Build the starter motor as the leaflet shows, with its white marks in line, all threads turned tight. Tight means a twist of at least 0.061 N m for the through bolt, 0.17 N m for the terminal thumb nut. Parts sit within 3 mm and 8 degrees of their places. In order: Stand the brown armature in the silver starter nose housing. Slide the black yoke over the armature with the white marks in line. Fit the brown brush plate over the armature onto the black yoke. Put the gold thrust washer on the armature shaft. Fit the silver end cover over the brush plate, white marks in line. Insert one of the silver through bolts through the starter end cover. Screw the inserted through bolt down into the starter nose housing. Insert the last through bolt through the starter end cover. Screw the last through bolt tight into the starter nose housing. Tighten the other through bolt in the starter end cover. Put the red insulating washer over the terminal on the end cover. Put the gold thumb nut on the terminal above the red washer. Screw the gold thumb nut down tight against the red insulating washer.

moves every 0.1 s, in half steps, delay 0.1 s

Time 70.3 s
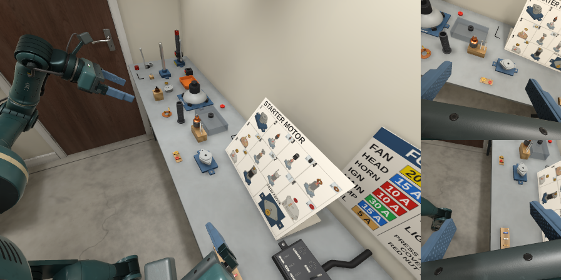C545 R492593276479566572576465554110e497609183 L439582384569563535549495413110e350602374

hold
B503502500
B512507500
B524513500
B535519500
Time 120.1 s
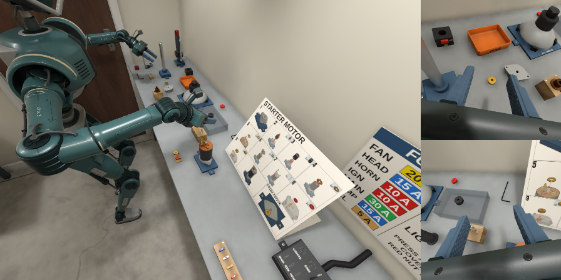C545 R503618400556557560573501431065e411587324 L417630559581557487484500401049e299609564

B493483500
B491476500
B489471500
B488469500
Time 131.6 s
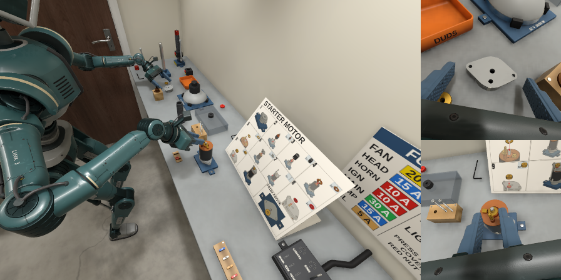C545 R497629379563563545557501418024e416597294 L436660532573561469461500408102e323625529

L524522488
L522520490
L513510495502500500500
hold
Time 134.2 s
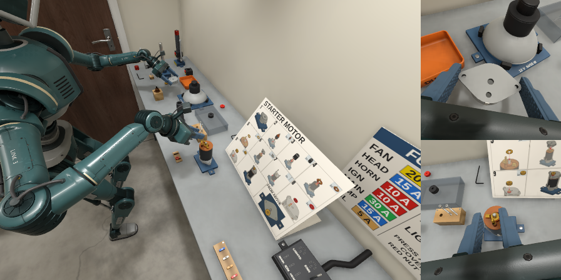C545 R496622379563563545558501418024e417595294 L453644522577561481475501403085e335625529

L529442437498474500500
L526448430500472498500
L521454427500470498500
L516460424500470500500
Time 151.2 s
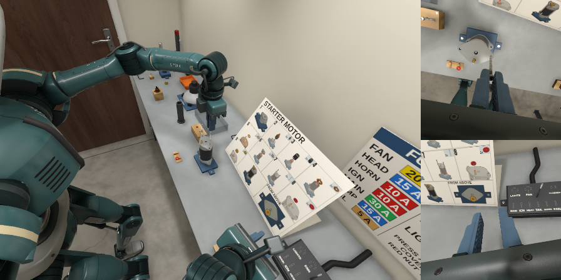C545 R539622288563563545558501418024e459595204 L504610374500600500540500409007e440568410

L498508499
L500502500498500500500
hold
L500500500
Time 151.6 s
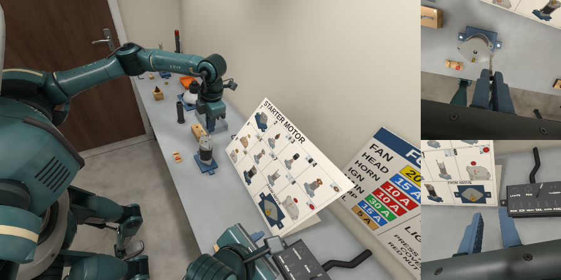C545 R539622288563563545557501418024e459595204 L504611373500600499540499409007e440569410

hold
L500500498
hold
L500504498
L500510500
L500510500
L500506500
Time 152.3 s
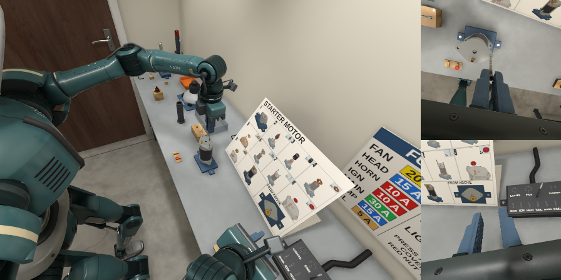C545 R539622288563563545557501418024e459595204 L504612373500600499540499409007e440570411

L500506500
L500506500
L500504500
L500504500
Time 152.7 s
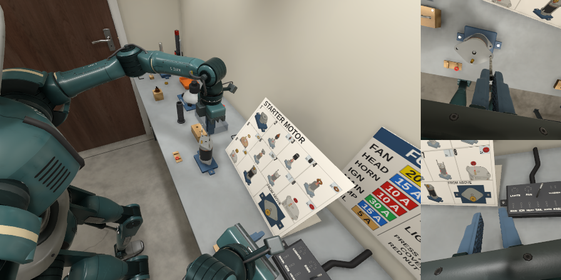C545 R539622288563563545557501418024e459595204 L504614373500600499540499409007e440570411

hold
hold
hold
L500526500
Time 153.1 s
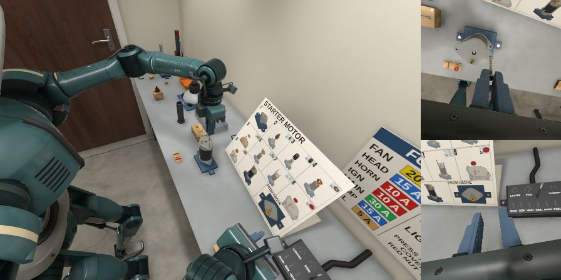C545 R539622288563563545557501418024e459595204 L504614373500600499540499409007e440571411

L498554500
L499570502499502502500
L500568500
L502556500500500500500
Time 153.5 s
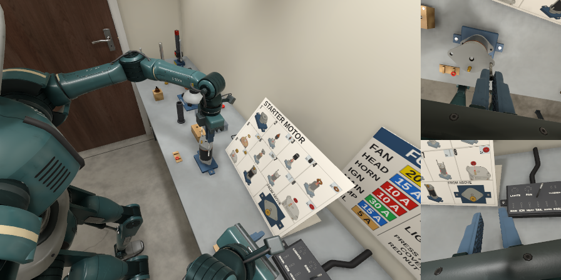C545 R539622288563563545558501418024e459595204 L504626373499600498540499408007e440575412

L502542500
L500524502
hold
hold
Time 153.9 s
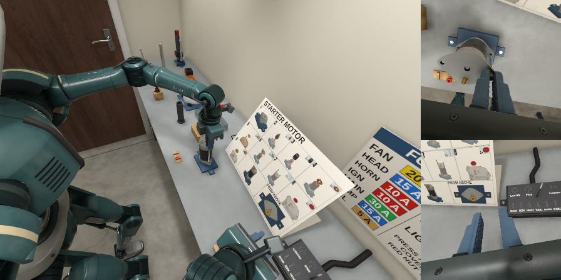C545 R539622288563563545557501418024e459595204 L504633373499600499540499408007e440580412

hold
L502498500501500498500
hold
hold
hold
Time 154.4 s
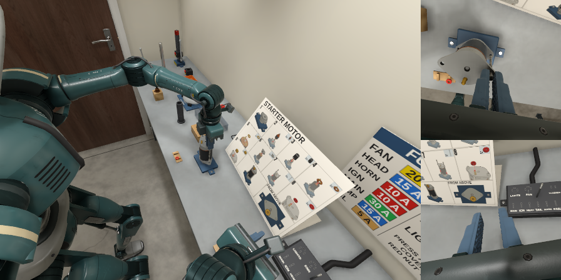C545 R539622288563563545557501418024e459595204 L504633373500600499540499408007e440580412

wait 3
L502502500
L502504500
L500506500
hold
L500504500
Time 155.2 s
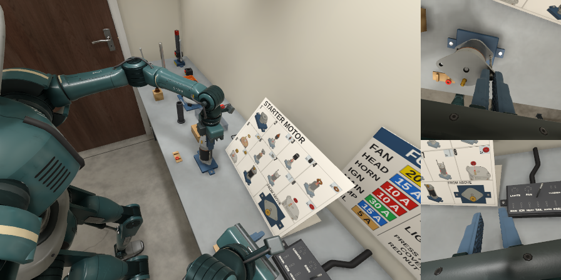C545 R539622288563563545558501418024e459595204 L504634374500600499540499408007e440580412

L500504500
L500504498
L500500500
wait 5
L500498498500544500500
